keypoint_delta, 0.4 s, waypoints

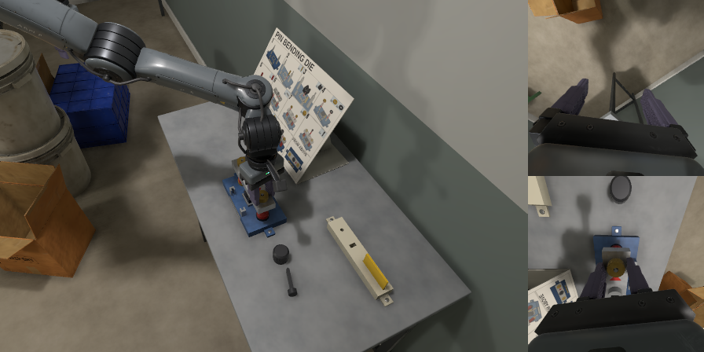R -8 700 535, 0 100 0, -80 0 -60, 38. L -628 605 1081, 0 100 0, 45 0 89, 94. Base. Camera 818, 0 76 65, 100 1 0

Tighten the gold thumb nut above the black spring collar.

R500500499458500524541499477 L500500500 B500500500
